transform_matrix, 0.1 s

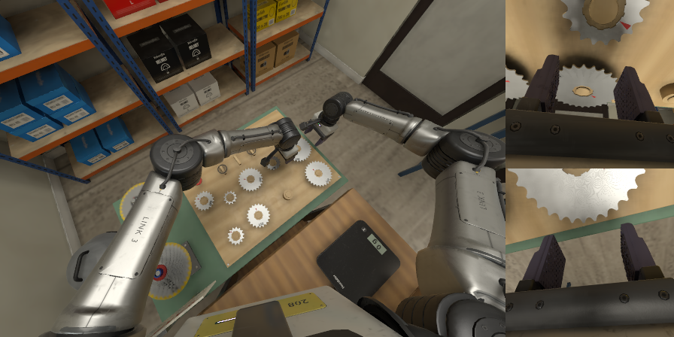R 548 -346 57, -6 16 -98, 94 34 -1, 62. L 494 -199 59, 5 -16 -99, 94 34 -1, 62. Base. Camera 215 -11 686, 35 -7 -93, -19 -98 0
right matrix: -0.335 0.940 -0.064 0.548 0.926 0.341 0.161 -0.346 0.173 -0.005 -0.985 0.057; gripper: 0.062
left matrix: -0.336 0.940 0.050 0.494 0.926 0.340 -0.164 -0.199 -0.171 -0.009 -0.985 0.059; gripper: 0.062
base: 0.000 0.000 0.000

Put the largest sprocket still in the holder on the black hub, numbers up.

right matrix: -0.335 0.940 -0.063 0.549 0.926 0.341 0.161 -0.346 0.173 -0.004 -0.985 0.057
left matrix: -0.333 0.941 0.056 0.495 0.927 0.338 -0.165 -0.199 -0.174 -0.003 -0.985 0.058
